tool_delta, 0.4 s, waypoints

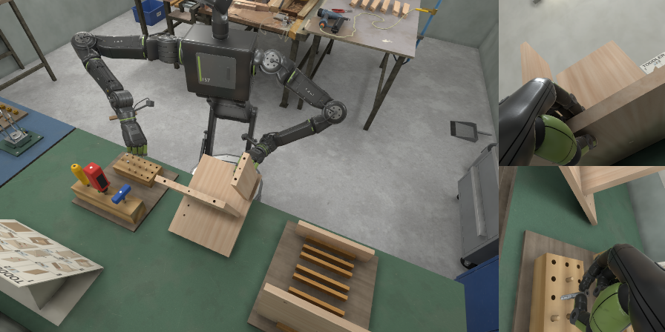R -396 863 755, -15 98 -12, 60 0 -80, 0, tips 18 36 106, 19 54 107, 7 43 67, -10 42 61, -21 41 55. L 0 844 650, -49 45 -75, 19 89 41, 11, tips 16 -31 124, 20 -57 124, 4 -57 124, -12 -57 121, -27 -57 109. Base. Camera 1778, 4 77 64, 100 -6 0

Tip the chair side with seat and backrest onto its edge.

R516555479494479495500t500502499i500498498m500501499r500500500l500500499 L494418515468500492489t507451469i499525487m500512493r500505498l500502500 B500500500
